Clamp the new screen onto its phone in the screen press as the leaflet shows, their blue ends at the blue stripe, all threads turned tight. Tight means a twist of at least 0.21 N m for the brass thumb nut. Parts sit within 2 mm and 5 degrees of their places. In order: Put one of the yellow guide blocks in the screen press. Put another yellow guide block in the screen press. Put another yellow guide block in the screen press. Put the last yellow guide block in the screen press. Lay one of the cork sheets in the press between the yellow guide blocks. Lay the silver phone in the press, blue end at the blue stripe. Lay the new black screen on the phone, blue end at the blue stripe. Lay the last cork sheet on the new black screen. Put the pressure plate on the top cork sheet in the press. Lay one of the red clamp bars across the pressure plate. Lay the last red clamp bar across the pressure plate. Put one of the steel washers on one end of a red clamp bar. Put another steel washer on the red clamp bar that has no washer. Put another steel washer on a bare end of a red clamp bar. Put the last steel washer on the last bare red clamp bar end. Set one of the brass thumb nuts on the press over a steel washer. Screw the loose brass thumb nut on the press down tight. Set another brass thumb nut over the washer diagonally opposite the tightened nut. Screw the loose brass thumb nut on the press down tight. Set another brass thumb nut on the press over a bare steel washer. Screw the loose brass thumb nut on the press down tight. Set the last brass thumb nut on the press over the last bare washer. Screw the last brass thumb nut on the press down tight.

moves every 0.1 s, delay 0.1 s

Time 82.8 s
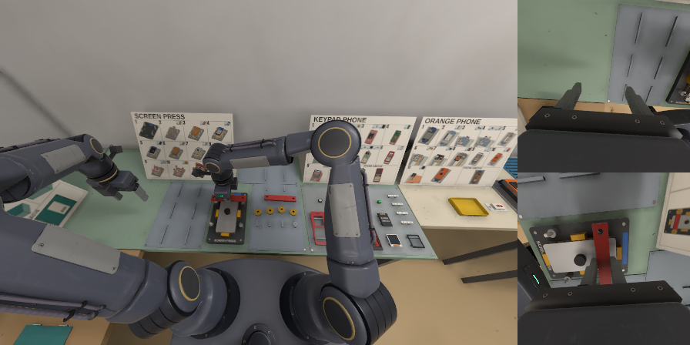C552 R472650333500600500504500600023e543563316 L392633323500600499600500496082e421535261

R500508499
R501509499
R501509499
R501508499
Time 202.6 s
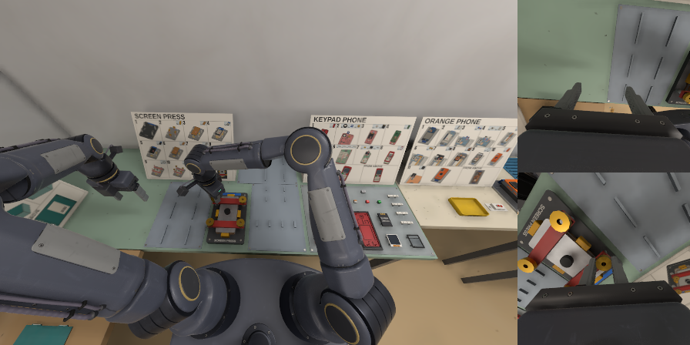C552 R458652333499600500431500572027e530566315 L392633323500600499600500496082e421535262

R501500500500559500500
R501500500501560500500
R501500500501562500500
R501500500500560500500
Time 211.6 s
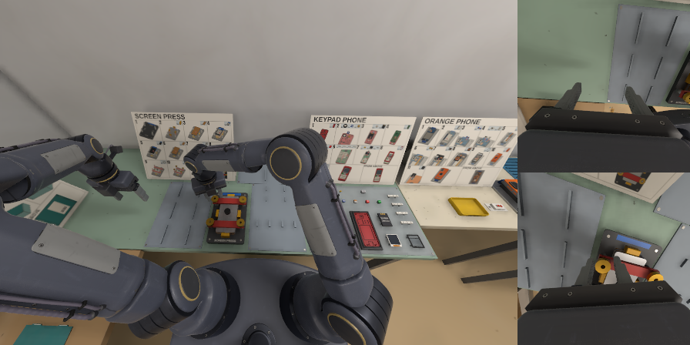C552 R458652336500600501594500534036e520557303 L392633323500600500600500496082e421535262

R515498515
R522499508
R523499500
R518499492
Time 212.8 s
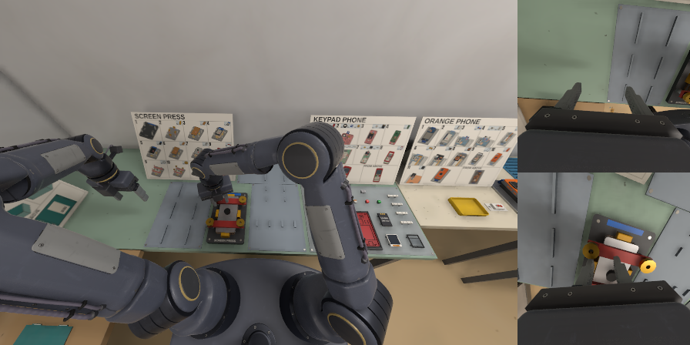C552 R463652329501600500594499534036e523553300 L392633324500600500600500496082e420535262

R486499517
R492502514
R496504505
hold
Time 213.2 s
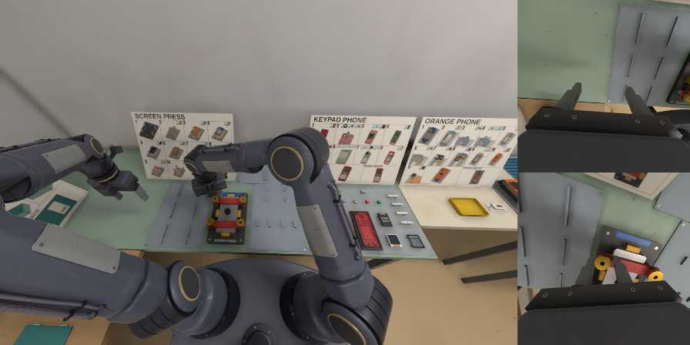C552 R459652334501600500594499534036e520556302 L392633323500600499600500496082e421535262

hold
hold
hold
R501500499500500500493
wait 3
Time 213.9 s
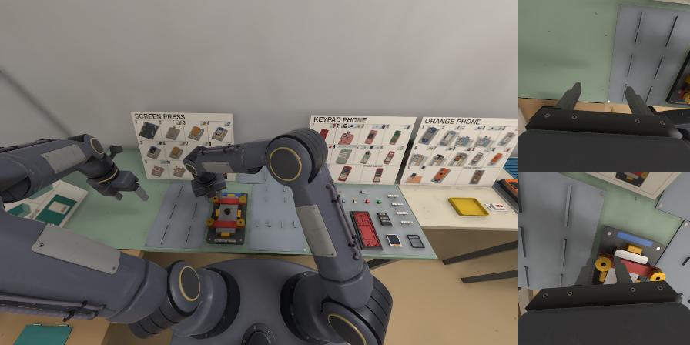C552 R458653334500600501594499534036e520557302 L392633323500600499600500496082e421535262

R501499499500500500493
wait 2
R501499499500500500493
R501499499500513500504
R501499499500535500500
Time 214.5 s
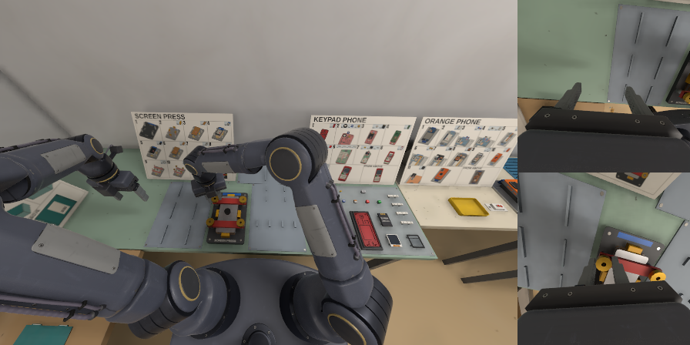C552 R458653334500600500594500534029e520557302 L392633323500600499600500496082e421535262

R501499499500552501500e492496490
R501499499500556501500
R501499499500544500504
R501499499500523500504
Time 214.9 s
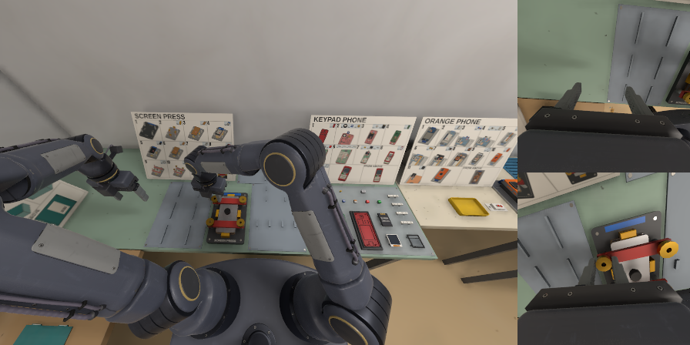C552 R458653334500600500593500463030e516555297 L392633323500600499600500496082e421535262

hold
hold
hold
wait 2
R501500499501511500500
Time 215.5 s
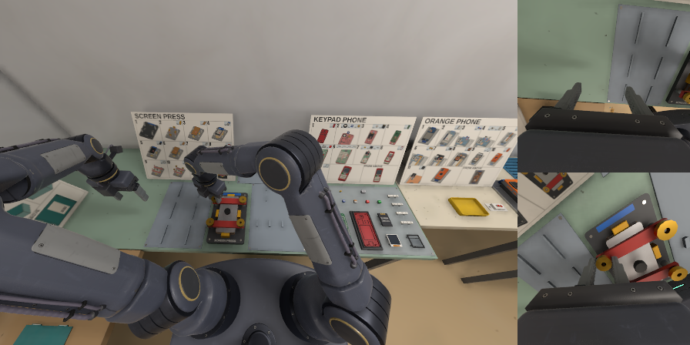C552 R458653334500600500588500453029e515555296 L392633323500600499600500496082e421535262

R501500499501522500500
R500500499500526500500
R500499499500525500500
R500499499500516500500
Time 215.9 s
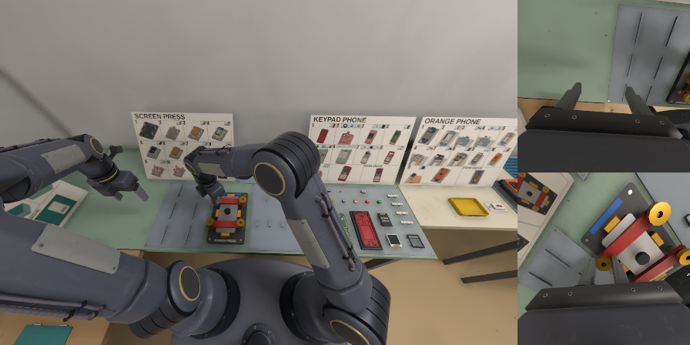C552 R458653334500600500570500429028e513554294 L392633323500600499600500496082e421535262

R500499499500505501504
hold
hold
R501499500500500500504
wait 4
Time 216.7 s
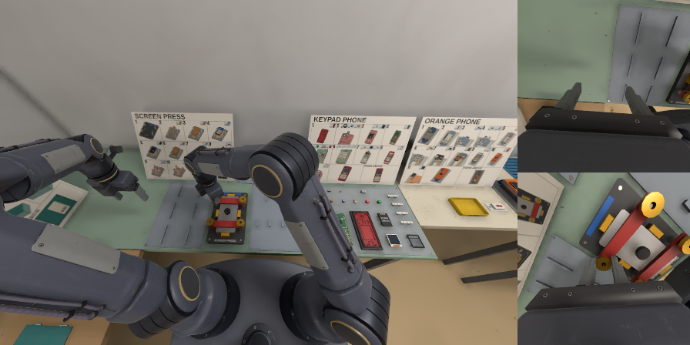C552 R458653334500600500563500423027e512554293 L392633324500600499600500496082e421535262

hold
R501499500500499500514
hold
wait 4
R503494498
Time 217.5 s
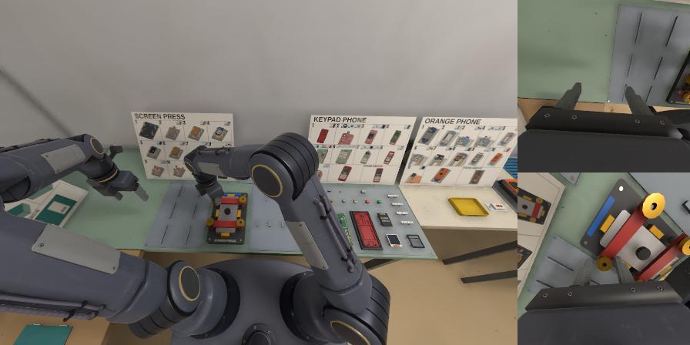C552 R458653334500600500564500423041e513554293 L392633323500600499600500496082e421535262

R508484497
R520478495
R536480493
R548484491
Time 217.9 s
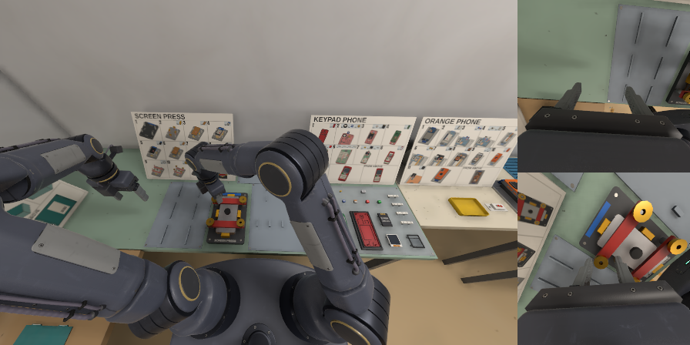C552 R462647333500600500564500423041e517550291 L392633323500600499600500496082e421535262

R553488490
R555490490
R554491490
R554492490
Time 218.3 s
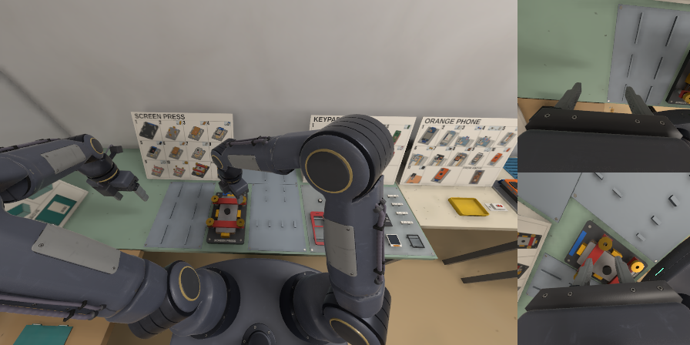C552 R483642329500600500564500423041e533540286 L392633323500600499600500496082e420535262

R554492490
R555491490500501500500
R554491490
R554491490
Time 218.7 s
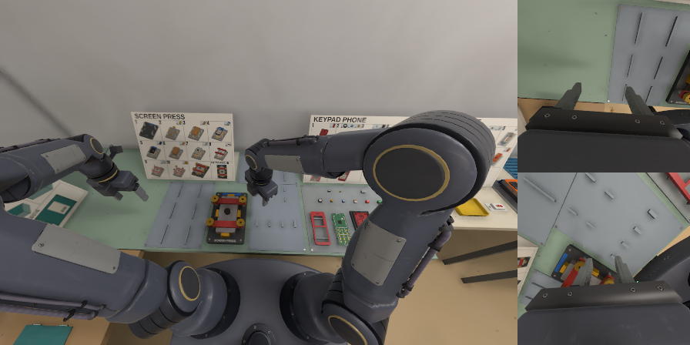C552 R506638325499600500564500423041e550534278 L392633323500600499600500496082e420535262

R554491491
R555491491
R552492490
R545493491
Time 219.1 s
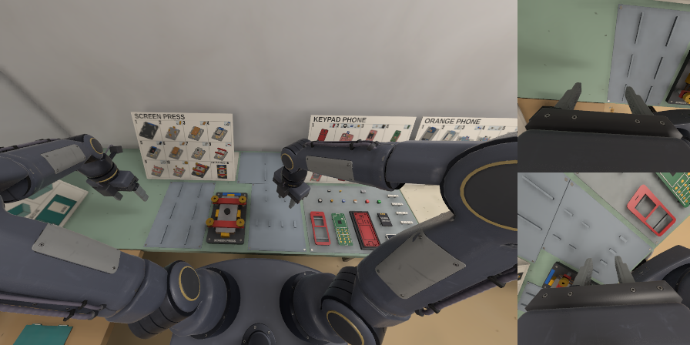C552 R532634321499600500563501423041e569532265 L392633324500600499600500496082e420535262

R534495494
R521496496
R510498498
hold
